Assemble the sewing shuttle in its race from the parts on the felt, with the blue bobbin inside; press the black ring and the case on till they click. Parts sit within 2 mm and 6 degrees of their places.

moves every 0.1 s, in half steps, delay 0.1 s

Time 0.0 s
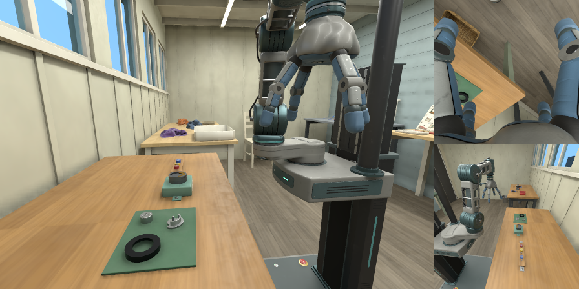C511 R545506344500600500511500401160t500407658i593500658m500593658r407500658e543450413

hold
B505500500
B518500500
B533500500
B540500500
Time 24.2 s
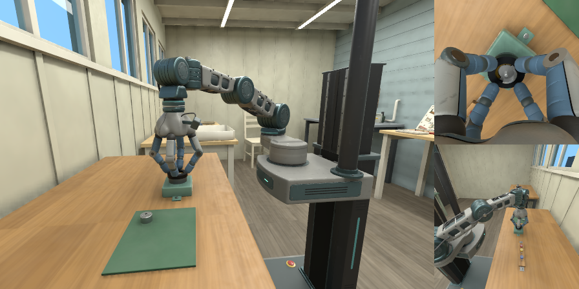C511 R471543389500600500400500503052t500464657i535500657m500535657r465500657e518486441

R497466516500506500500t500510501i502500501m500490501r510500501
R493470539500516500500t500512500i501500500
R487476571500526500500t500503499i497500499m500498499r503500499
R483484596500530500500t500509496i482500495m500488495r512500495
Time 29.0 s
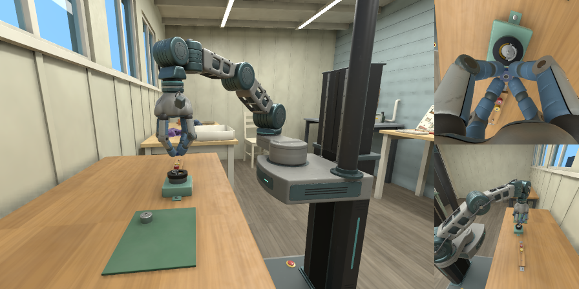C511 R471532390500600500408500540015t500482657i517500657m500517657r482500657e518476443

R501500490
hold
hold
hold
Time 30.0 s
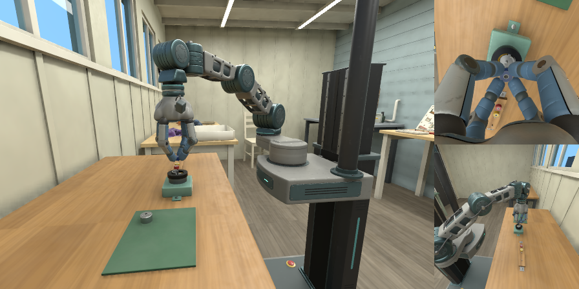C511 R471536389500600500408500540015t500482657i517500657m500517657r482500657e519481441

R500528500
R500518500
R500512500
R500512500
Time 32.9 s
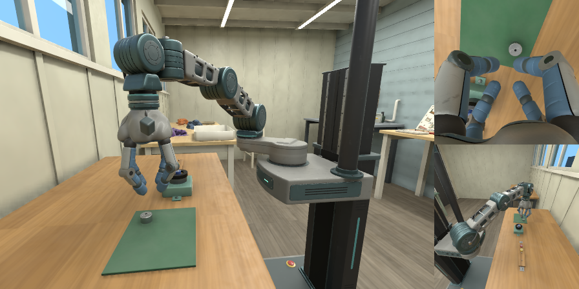C511 R463544351501600501408500540035t500473658i527500658m500527657r473500658e500487412

R494538478
R498518494
hold
Re502452504
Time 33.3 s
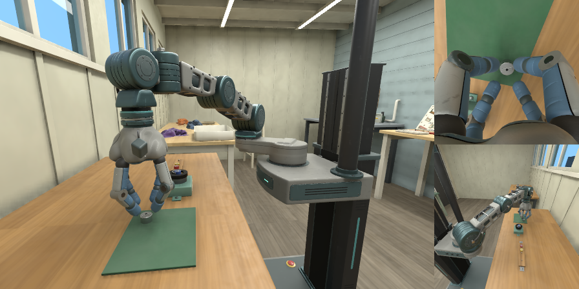C511 R462549348500600500408500540035t500473658i527500658m500527657r473500658e499491410

hold
R500508500
R500520500
R500528500
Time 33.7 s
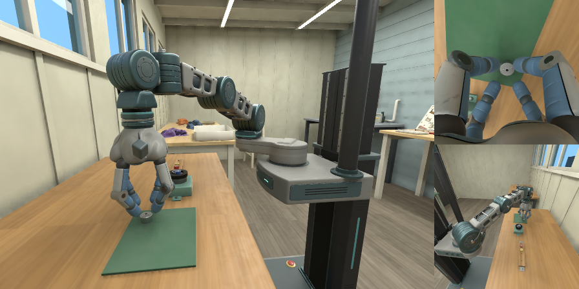C511 R462551348500600500408500540035t500473658i527500658m500527657r473500658e500492410

R500528500
R498522502t500505500i495500500m500490500r505500500
R498514502
R500506500t500505500i494500500m500495500r505500500
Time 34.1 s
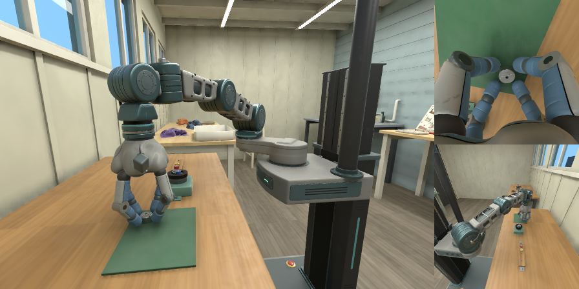C511 R462556349500600500408500540025t500477658i524500658m500521658r477500658e500494410

Rt500505500i494500500m500496500r505500500
Rt500501500i497500500m500499500r503500500
Rt500503498i495500497m500493497r505500497e500478504
Rt500503498i494500496m500492496r506500497e500480504
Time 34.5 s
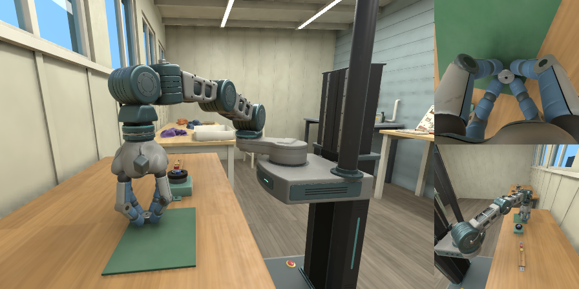C511 R462556348500600500408500540021t500479658i520500658m500519658r480500658e500493410

Rr505500497
Ri495500498
Rm500494498
R500494500
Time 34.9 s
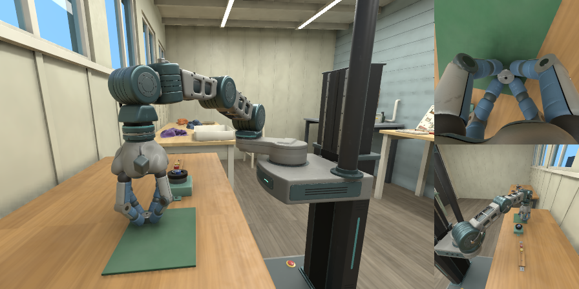C511 R462556348500600500408500540020t500479657i520500657m500518657r480500657e500491410

R500486500
R500474502500504500500
R500460504500510500500
R503442516500518500500
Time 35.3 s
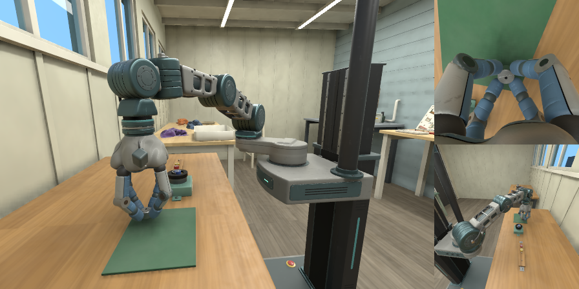C511 R462551349500600500410500543020t500479657i520500657m500519658r480500657e500489410

R509426533500526500500
R514422555500530500500
R518432575500532498500
R519452589500532498500
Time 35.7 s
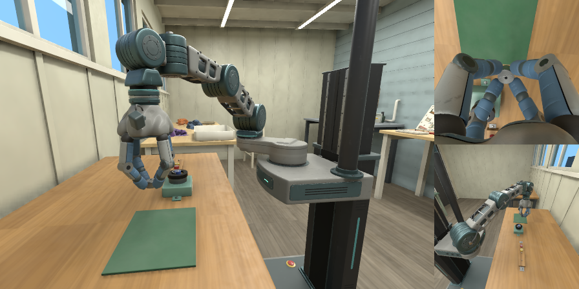C511 R464536359500600500421500561020t500479657i520500657m500519658r480500657e505481419

R521466597500532500500e537400591
R523478597502530500500
R528486600502532498500
R523492593500530498500
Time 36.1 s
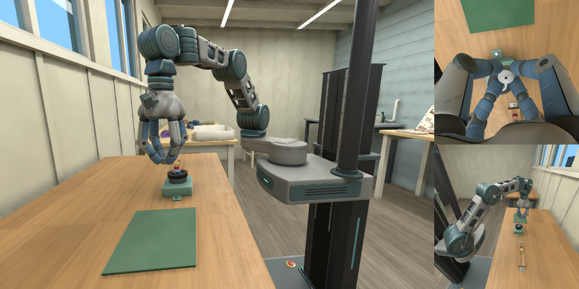C511 R469531379499600500436500577020t500479657i520500657m500518658r480500657e513465437

R515498565500524498500m500493497r504500499
R509502537502514498500
R505500518502506498500
hold
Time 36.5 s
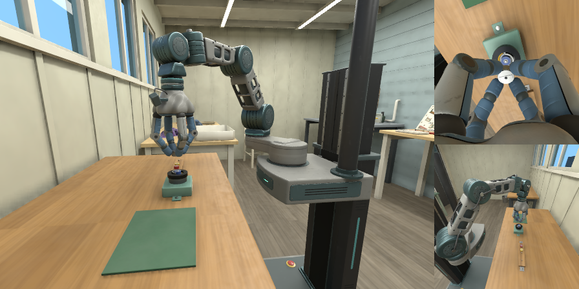C511 R471530389500600500446500584020t500479657i520500657m500518658r480500657e518462444

R498502500
hold
hold
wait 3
R502516500500498506500
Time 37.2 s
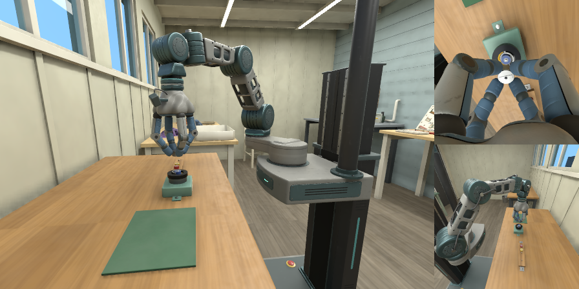C511 R471530389501600500446500584020t500479657i520500657m500518658r480500657e517462444

R506534500499494514500
R508544499497496518500
R506540502497498518500
R504532502499500514500
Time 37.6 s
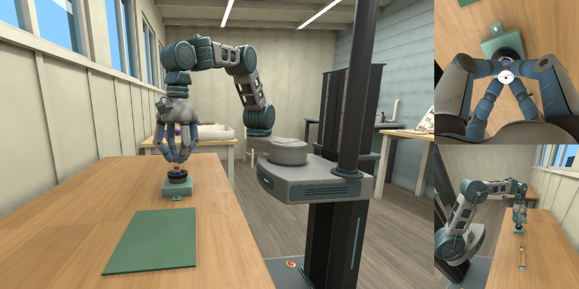C511 R472537389491600499444496583020t500479657i520500657m500518658r480500657e523462444

R502522500501500508500
R498514500500500504500
R496510500500500500500
R498506500500500494500i496501498m500493496
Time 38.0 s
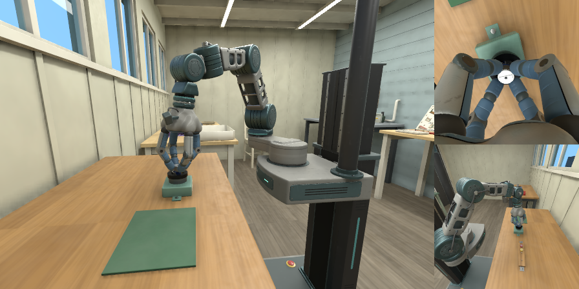C511 R471542389486599499444493583020t500479657i520500657m500518658r480500657e524462444

R500506498501500488500
R496504498503500482500
R494504498502500480500
R494502500501500486500
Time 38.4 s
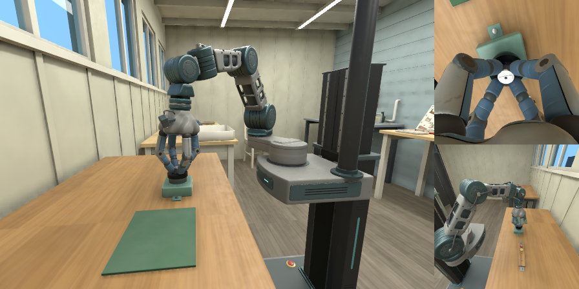C511 R471543388496600500444498583020t500479657i520500657m500518657r480500657e519464443

Re492510501
hold
hold
Ri497501499m500495498r503501498
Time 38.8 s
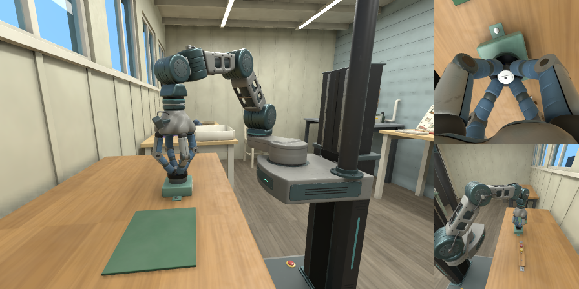C511 R471543389500600500444500583020t500479657i520500657m500518657r480500657e518466442

Rt500501500i499500500m500498500r501500500
R500498500t500499500i501500500m500501500r499500500
Rt500497500i503500500m500503500r497500500
Rt500497500i503500500r497500500
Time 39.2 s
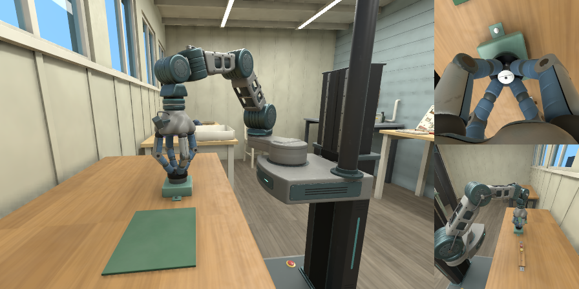C511 R471543389500600500444500583023t500478658i521500657m500520658r479500658e517466442

hold
Ri502500500m500503500r498500500
Rm500503500r498500500
Rm500503500
R500498500i501500500
R500496500
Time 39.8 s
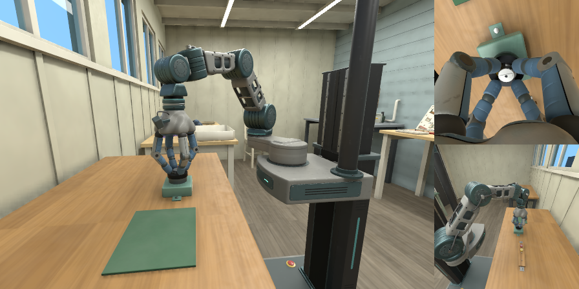C511 R471543389500600500444500583030t500475658i524500657m500524657r475500658e517465442

R500490500
R500486500t500505500i495500500m500495500r505500500
R500488500
R500492500t500505500i495500500r505500500
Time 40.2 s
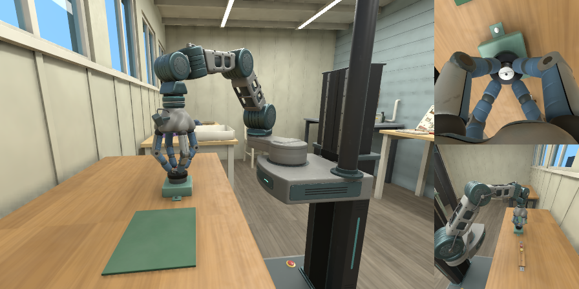C511 R471541389500600500444500583026t500478658i523500657m500523657r477500658e518465443

Rt500505500i495500500m500495500r506500500
R500500500t500505500i495500500m500495500r505500500
R500502500t500505500i495500500m500495500r506500500
R500504500t500506500i495500500m500495500r506500500
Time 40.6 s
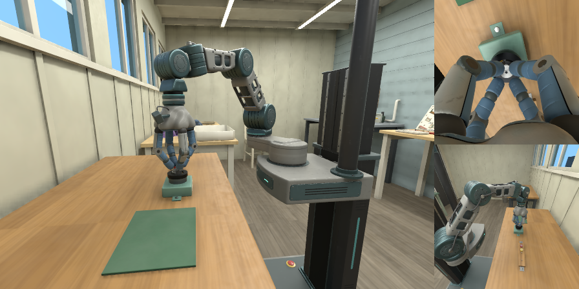C511 R471540389500600500444500583014t500484658i517500658m500517657r483500658e518465443

R500508500t500506500i495500500m500495500r506500500
R500510500t500506500i495500500m500495500r506500500
R500512500t500502500i495500500m500495500r506500500
R500518500t500500499i494500500m500494500r507500499
